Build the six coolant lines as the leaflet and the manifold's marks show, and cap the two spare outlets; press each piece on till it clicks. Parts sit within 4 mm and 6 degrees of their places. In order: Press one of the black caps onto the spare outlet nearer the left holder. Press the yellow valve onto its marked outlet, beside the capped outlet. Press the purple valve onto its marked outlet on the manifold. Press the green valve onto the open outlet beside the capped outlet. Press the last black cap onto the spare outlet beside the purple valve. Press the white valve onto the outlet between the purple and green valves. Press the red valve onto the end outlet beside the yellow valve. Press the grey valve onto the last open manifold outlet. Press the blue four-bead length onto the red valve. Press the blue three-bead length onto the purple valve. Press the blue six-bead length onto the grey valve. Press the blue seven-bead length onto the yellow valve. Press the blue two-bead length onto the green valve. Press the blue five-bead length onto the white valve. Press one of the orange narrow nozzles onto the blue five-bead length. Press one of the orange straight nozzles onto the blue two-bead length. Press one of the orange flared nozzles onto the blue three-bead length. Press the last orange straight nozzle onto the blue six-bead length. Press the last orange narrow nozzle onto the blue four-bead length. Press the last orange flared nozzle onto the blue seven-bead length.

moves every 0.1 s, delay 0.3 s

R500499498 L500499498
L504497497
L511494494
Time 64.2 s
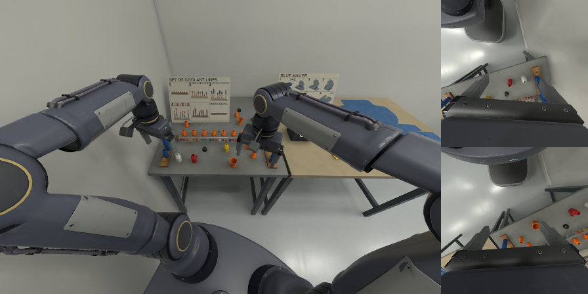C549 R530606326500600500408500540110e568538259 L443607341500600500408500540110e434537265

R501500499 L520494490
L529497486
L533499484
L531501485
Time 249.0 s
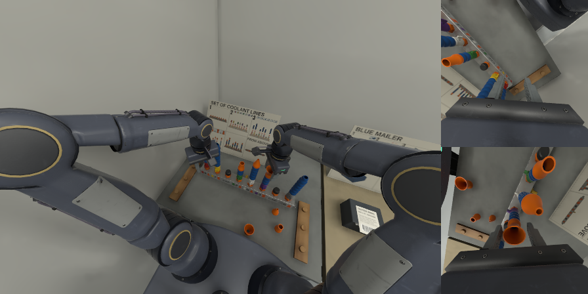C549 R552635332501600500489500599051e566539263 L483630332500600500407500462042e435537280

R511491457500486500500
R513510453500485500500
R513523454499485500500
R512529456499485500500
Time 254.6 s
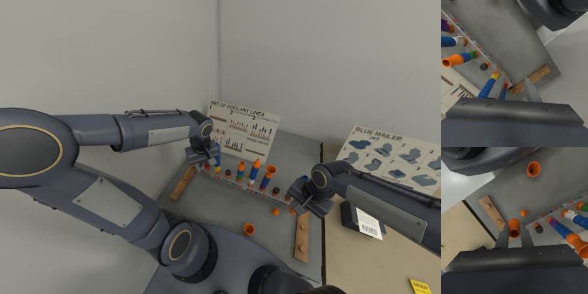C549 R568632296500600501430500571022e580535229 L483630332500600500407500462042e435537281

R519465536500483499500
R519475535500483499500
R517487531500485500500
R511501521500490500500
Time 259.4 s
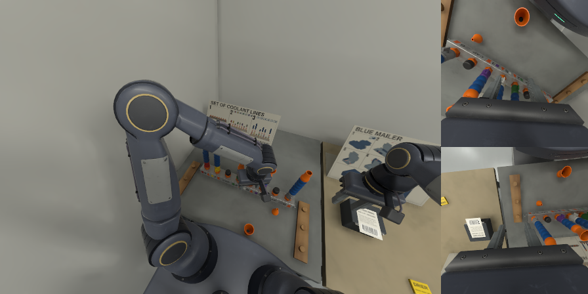C549 R598620287500600501408499540042e580537214 L533646317499599513400499495056e472540307

R503507492 L543527486503509499500
R500502496 L541530487503508499500
L531530490502506499500
L522529493502504499500
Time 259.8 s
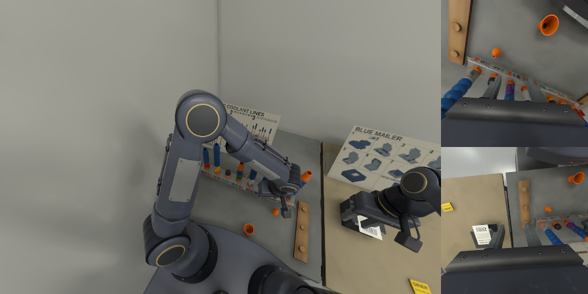C549 R602625280500600501408500540042e579538210 L554657311501599517400500508056e494548309

L511522497501502499500
L504515498
L500508500500501499500
hold
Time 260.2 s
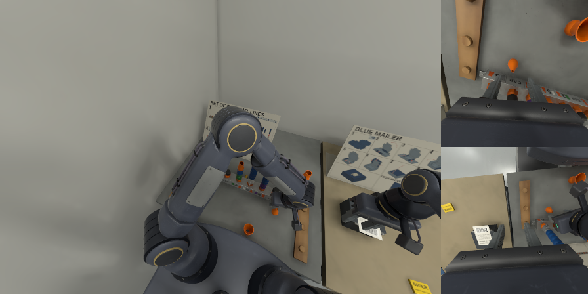C549 R602625280500600501408500540042e579538210 L564669308502598519401500514056e508556308

hold
hold
hold
hold
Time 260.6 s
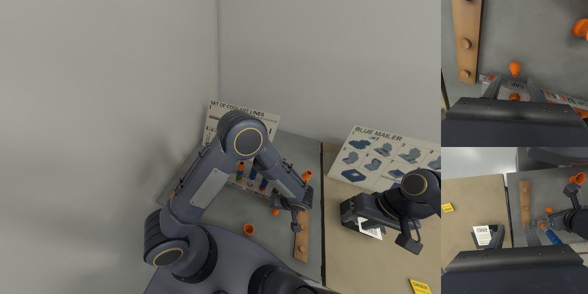C549 R602625280500600501408500540042e579538210 L564672308503598519401500515056e510557308

R498499500 L498499500
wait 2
R498499500
hold
L499501499
L499510499
L499521500501500500500
R499499499 L499527500
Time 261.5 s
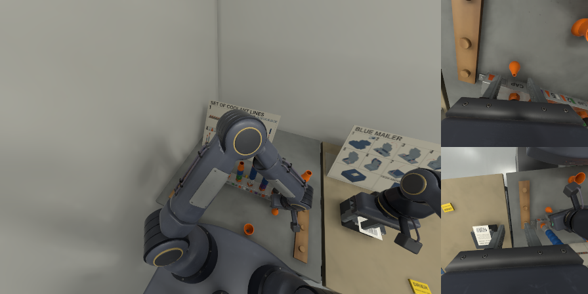C549 R601625280500600501408500540042e579538210 L564672308503598519401500515056e510557308

L499527500500500500460
L499519500500500500460e511513503
L499511499500500500460
L499504499500500500460
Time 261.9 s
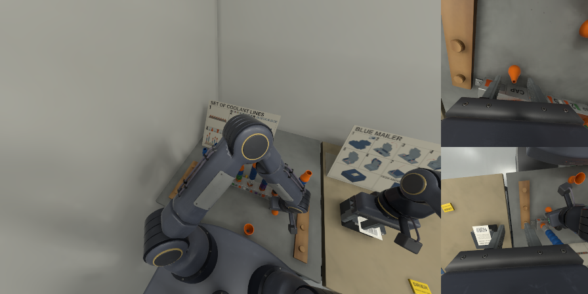C549 R601625280500600501408500540042e579538210 L564681308503598520401500515056e516563307

L499501500500500500461
L499499500
hold
hold
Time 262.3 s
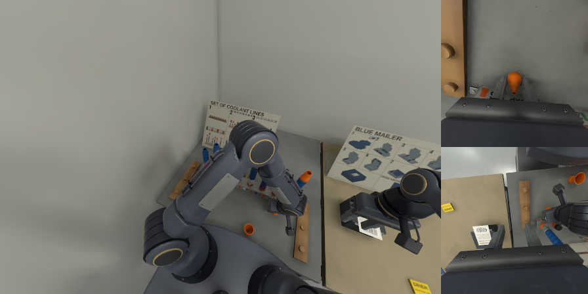C549 R601625280500600501408500540042e579538210 L565685308503598520401500515030e518565308

hold
L497487499
L495474499500499499500
L490461498500497500500
L484452498500496500500
L476450497500494500500
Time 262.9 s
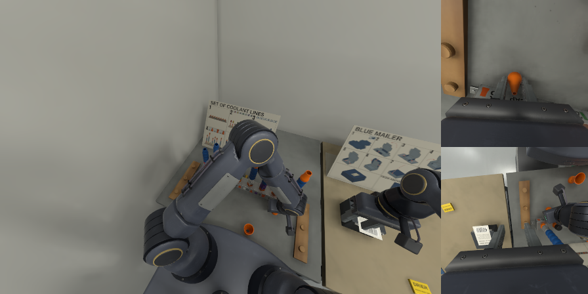C549 R601625280500600501408500540042e579538210 L564682308503598520401500515030e514561308

L467452497500492500500
L461459497500490501500e454474494
L457462498500488501500e451477493
L453466501500488501500e449479491
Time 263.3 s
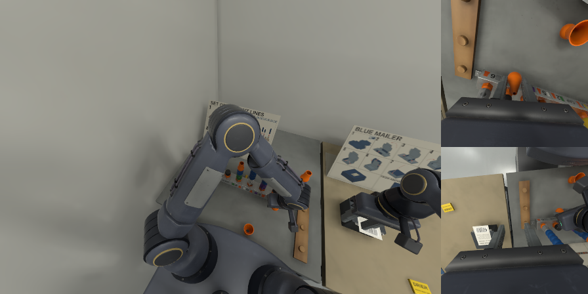C549 R601625280500600501408500540042e579538210 L556662307502598520400501508030e498548305

L450469503500487500500
L450473506500487500500
L448475510500486501500
L449476515500486501500
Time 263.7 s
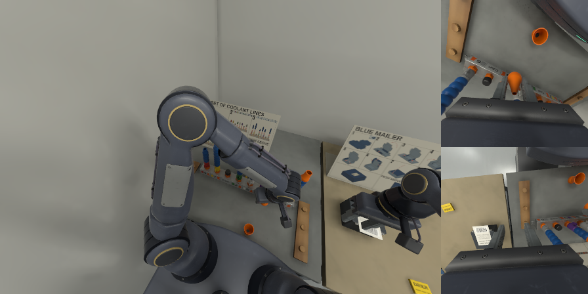C549 R601625280500600501408500540042e579538210 L538647307499598520400500492030e476539301

L451476519500486501500
L454476524500487501500
L456476527500487501500
L460476531500486501500
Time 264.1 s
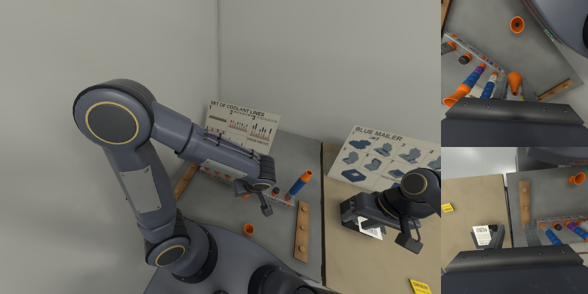C549 R602625280500600501408500540042e579538210 L517636312495598520404501472030e453535293

L463475536500486500500
L467476539501487500500
L469476542501486501500
L473478544501486501500
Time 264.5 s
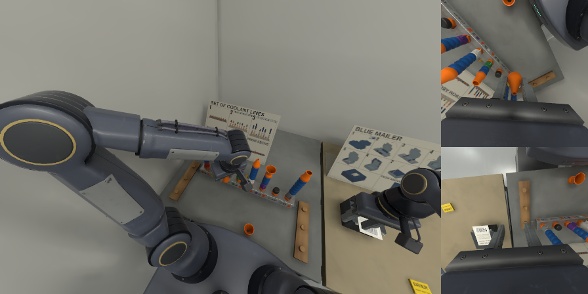C549 R602625280500600501408500540042e579538210 L500626324491598517411500453030e439536285

L475481548500486501500
L478489550500486501500
L481497549501486500500
L486511541501488500500
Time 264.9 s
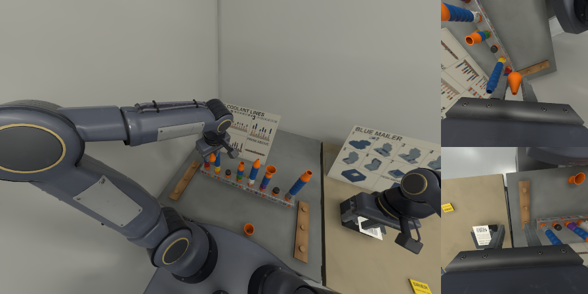C549 R602625280500600501408500540042e579538210 L487616343487598515423500437030e439536285

L491522528501492500500
L496524515501496500500
L498519506
L499510500
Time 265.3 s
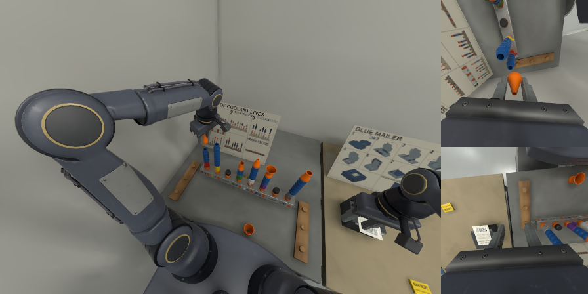C549 R602625280500600501408500540042e579538210 L480617361484598512436499423030e445537295

hold
hold
hold
L500500499
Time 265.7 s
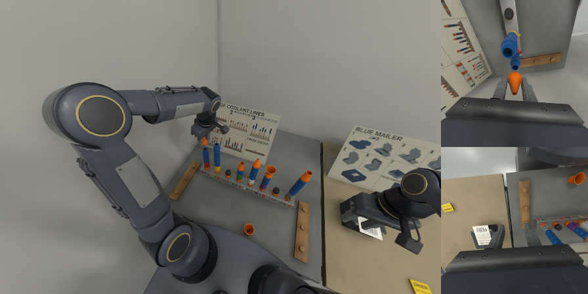C549 R602625280500600501408500540042e579538210 L479624364484598513437500422030e447537297

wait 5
L500499498
hold
hold
hold
L500516499
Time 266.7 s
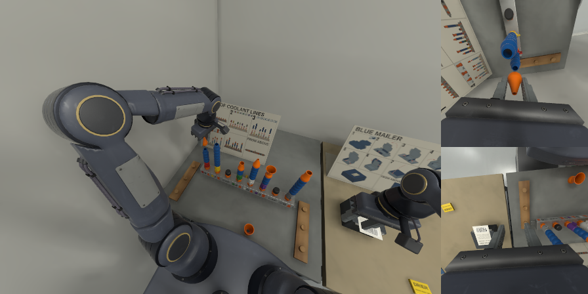C549 R602625280500600501408500540042e579538210 L480624364484598513437500422030e447537297

L501531498
L500529498
L499519499
L499513498
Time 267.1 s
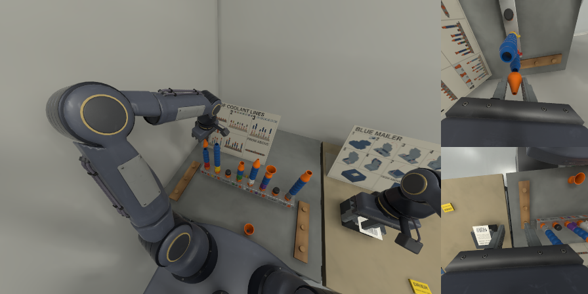C549 R602625280500600501408500540042e579538210 L480631364484598512437500422030e448538300

L500511498
L500512499
L500514499
hold
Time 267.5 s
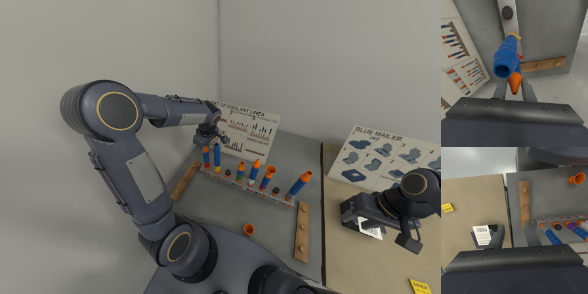C549 R602625280500600501408500540042e579538211 L480637364484598514437501422030e450539302

hold
hold
hold
hold
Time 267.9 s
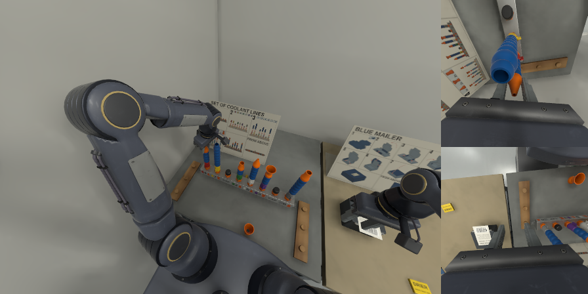C549 R602625280500600501408500540042e579538211 L480638364484598514437501422030e450539303

L500507498
L500505499499500500515
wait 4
L499500499
hold
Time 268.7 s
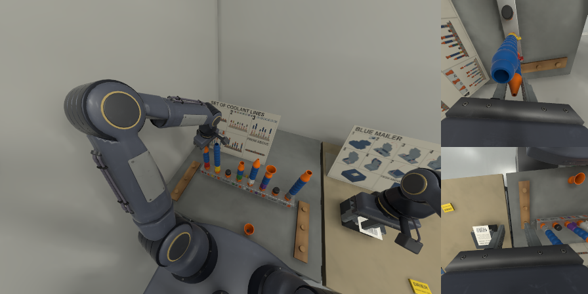C549 R602625280500600501408500540042e579538210 L480638364484598513437500422036e451539304

hold
hold
hold
L500488499
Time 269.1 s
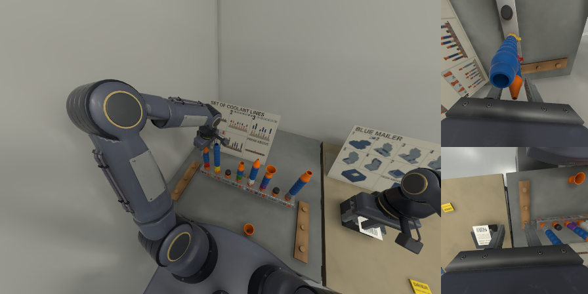C549 R602625280500600501408500540042e579538210 L480639364484598513437500422045e451539303

L500474498
L502461496500501500500
L504452493500503500522
L508450486499507499500
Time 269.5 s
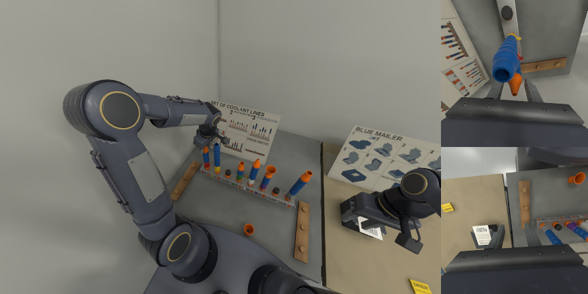C549 R602625280500600501408500540042e579538210 L480634364484598513437500422045e449538301

L513455478499511499500
L520474467498515498500
L526493459497519498500
L527512457497520498500
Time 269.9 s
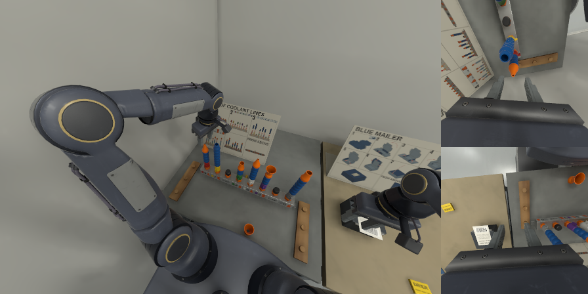C549 R602625280500600501408500540042e579538210 L484614358487598513430500429059e444536292

L525524459497519499500
L524531460497519499500
L523533462497518498500
L523534462497518498500
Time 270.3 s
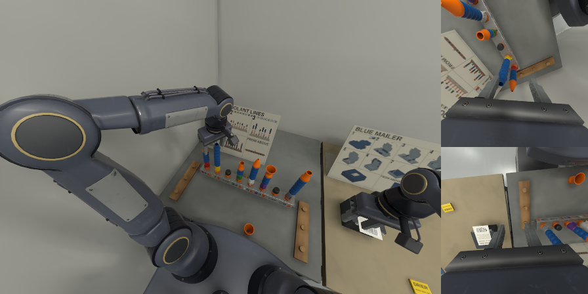C549 R602625280500600501408500540042e579538210 L495617341493599513413500451067e441536287

L523534462497518499500
L523534462497517499500
L522533463497517499500
L522534462497518499500
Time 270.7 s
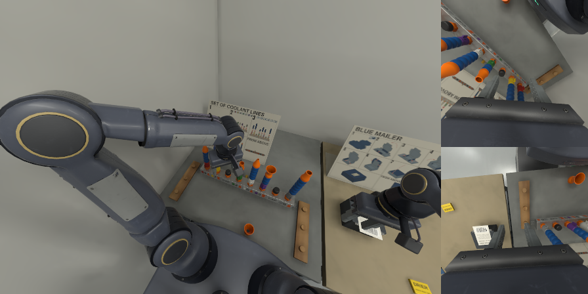C549 R602625280500600501408500540042e579538210 L505632325497599510403499476067e445536290

L522534462497518499500
L522534462497517499500
L522533463497517500500
L522534463497518500500
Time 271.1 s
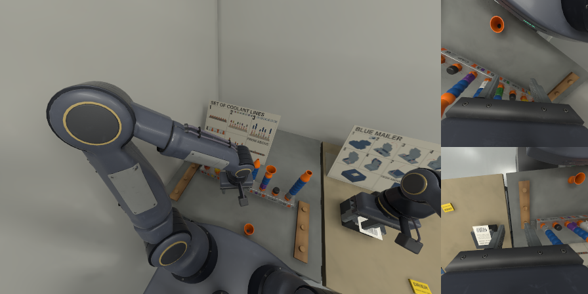C549 R602625280500600501408500540042e579538210 L515647309500600507400500502067e457536298

L521534464497517500500
L518531469497514500500
L514526475498512500500
L510519482499509499500e530511502
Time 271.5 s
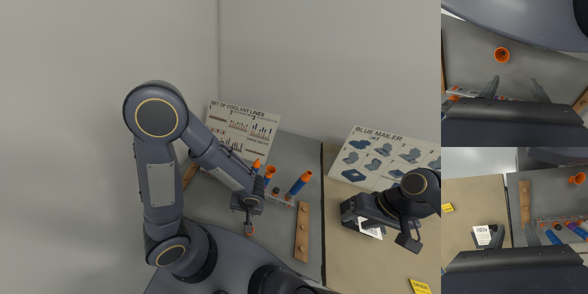C549 R601625280500600501408500540042e579538210 L524661294500600502404499527067e478540303

L505512489499505499500e518508502
L501506495
hold
hold
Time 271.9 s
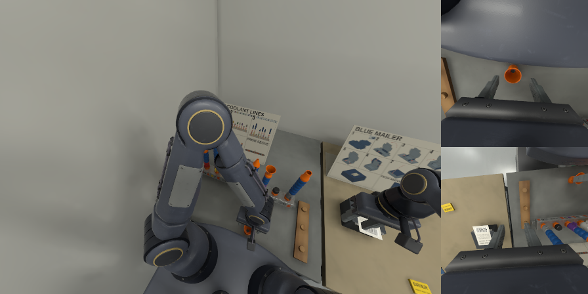C549 R601625280500600501408500540042e579538210 L529670286500600500408500540067e492545304

L499499500
hold
hold
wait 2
L499500500
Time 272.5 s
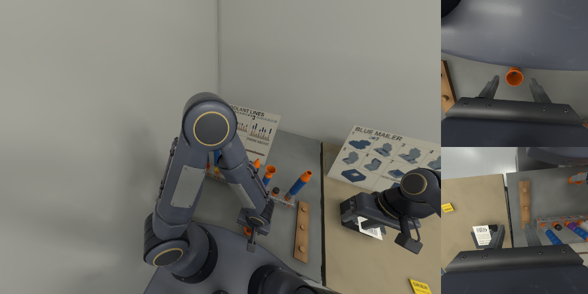C549 R601625280500600501408500540042e579538210 L529671286500600500408500540067e493545304

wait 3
L499511500
L499524500
L499531499
L499528499501500500460
L498520499501500500460
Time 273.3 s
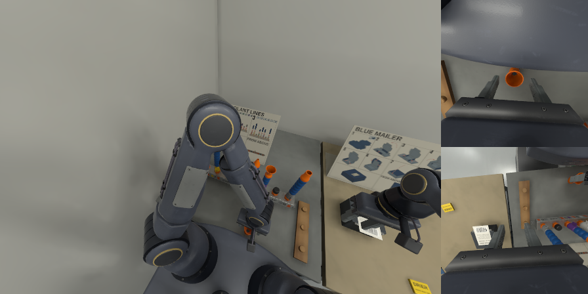C549 R602625280500600501408500540042e579538210 L529676286500600500408500540067e499547303

L498512500500500500460
L499504500
L499500500500500500460
L499499499500500500460
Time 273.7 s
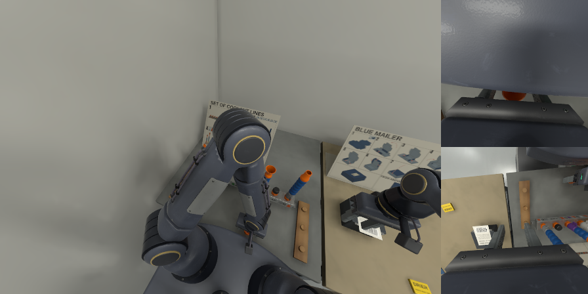C549 R601625280500600501408500540042e579538210 L529685286500600500408500540058e509552299

L499500499500500500490
L499500499500501500490
L499499500500501500490
hold
hold
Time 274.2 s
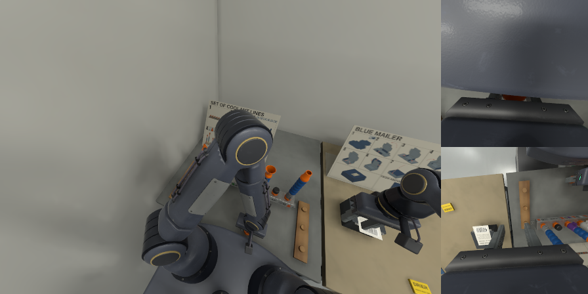C549 R601625280500600501408500540042e579538210 L529686286500600500408500540040e509553300

L499500499
hold
hold
L498488501
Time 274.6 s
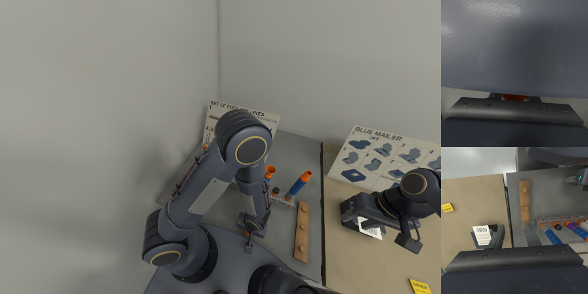C549 R601625280500600501408500540042e579538210 L529686286500600500409500541040e509553300

L498475502
L496463506
L493455511
L490451518
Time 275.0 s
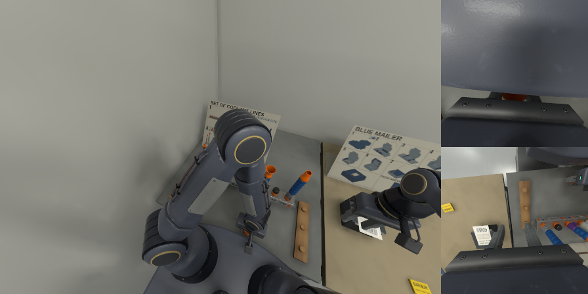C549 R601625280500600501408500540042e579538210 L529682287500600500409500541040e503550302

L488454522500500500500
L486456525
L485458528
L484461531
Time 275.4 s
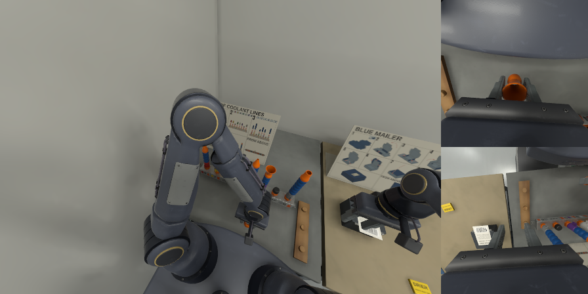C549 R602625280500600501408500540042e579538210 L526663292500600500409500541040e478541306

L483462534
L482464535
L482466535
L482466537
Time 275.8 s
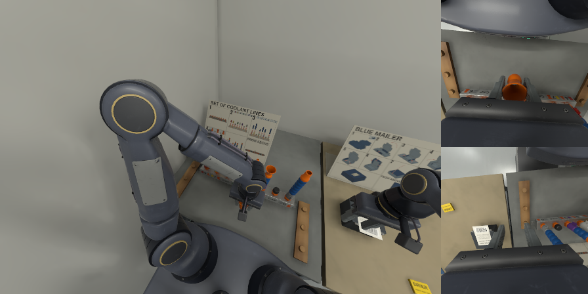C549 R602625280500600501408500540042e579538210 L520646305500600500409500541040e457538301

L482467536
L482466537
L482467536
L481467537
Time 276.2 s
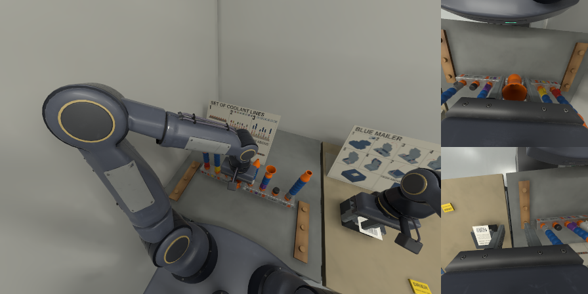C549 R602625280500600501408500540042e579538210 L513631321500600500409500541040e446537295

L481467537
L481469538
L481472539
L481479537
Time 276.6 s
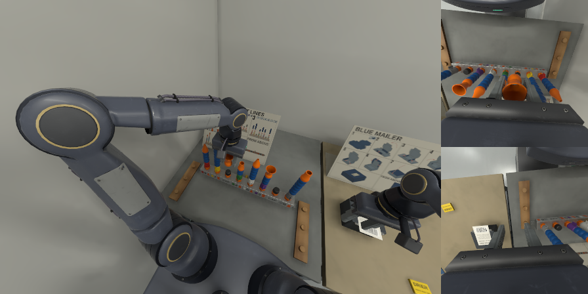C549 R602625280500600501408500540042e579538210 L505617337500600500409500541040e443537293

L484488532
L489500521
L494509511
L498508502
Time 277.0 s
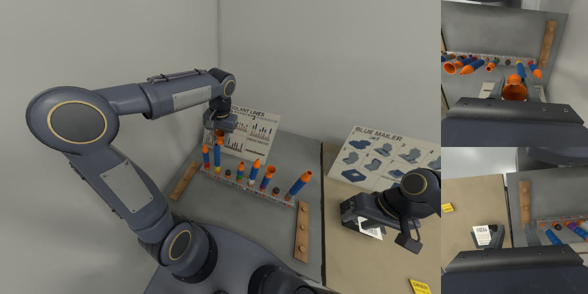C549 R602625280500600501408500540042e579538210 L497606352500600500409500541040e444538297

hold
L499499499
hold
hold
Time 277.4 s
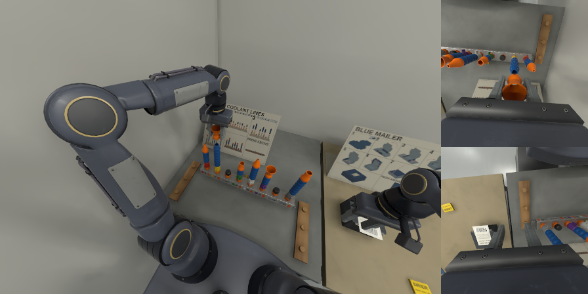C549 R602625280500600501408500540042e579538210 L495609357500600500409500541040e444538298

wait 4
L500500498
hold
hold
hold
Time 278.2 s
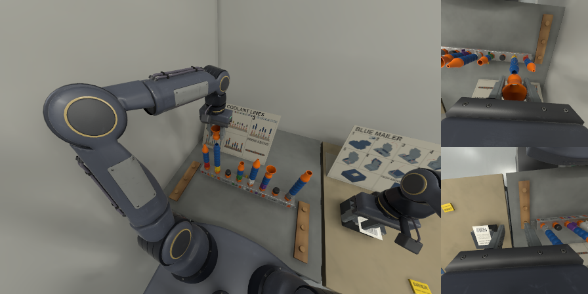C549 R602625280500600501408500540042e579538210 L495609357500600500409500540040e444538298

L499517498
L499534498
L499533498
L499519499
L499512499
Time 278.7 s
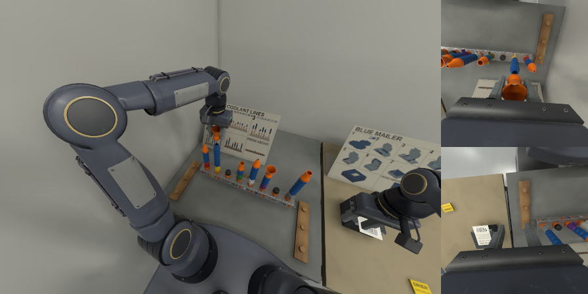C549 R602625280500600501408500540042e579538210 L495614357500600500409500540040e445539300

L500511498
L499513498
L499514498
L499512498
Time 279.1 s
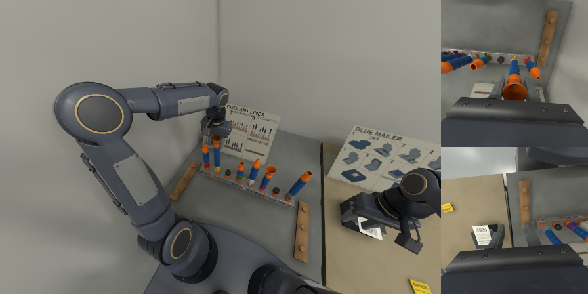C549 R602625280500600501408500540042e579538210 L495621357500600501409500540040e445539301

hold
hold
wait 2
L499508498
L499505498499500500516
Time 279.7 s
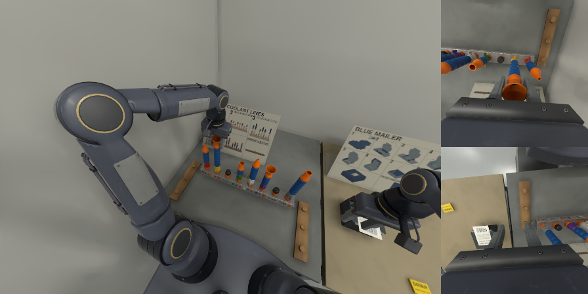C549 R602625280500600501408500540042e579538211 L495622357500600501408500540040e445539302

hold
hold
hold
hold
hold
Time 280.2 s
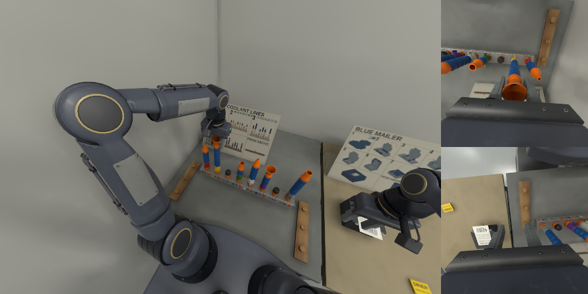C549 R602625280500600501408500540042e579538210 L495622357500600501408500540040e445539301

hold
hold
L499487499
L499473499
L497459498
